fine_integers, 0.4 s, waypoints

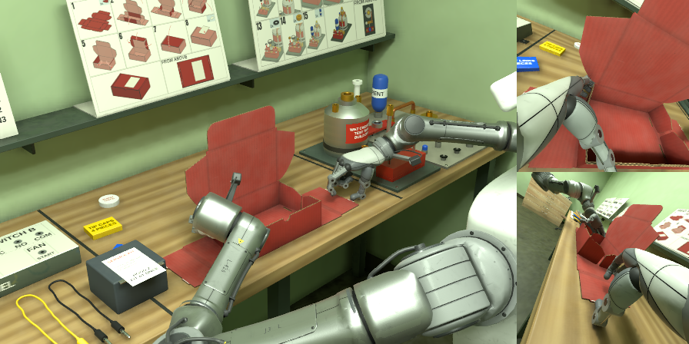R 637 -239 816, 17 37 -91, 38 83 40, 29, tips 15 19 122, 17 81 123, 6 47 80, -11 43 71. L 678 80 854, 4 -81 -58, -96 -19 20, 104, tips 6 36 117, 25 -134 118, 6 -137 117, -11 -133 118. Base. Camera -262 893 1573, 66 -62 -43, -69 -72 -2
63677,-23902,81588,6409,29207,6168,2854,1457,1924,12188,1656,8136,12337,643,4659,7999,-1068,4337,7111,67787,7988,85409,18457,-13654,7456,10370,600,3628,11679,2504,-13417,11820,591,-13737,11691,-1144,-13287,11776,0,0,0

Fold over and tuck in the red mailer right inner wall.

63723,-23293,81918,6415,29222,6231,1716,1498,2058,12274,1656,8132,12383,644,4658,7989,-1070,4337,7101,67937,7830,84606,18437,-13816,7690,10370,497,2356,12460,2502,-13069,12058,605,-13378,11849,-1156,-13363,11698,3,-2,3
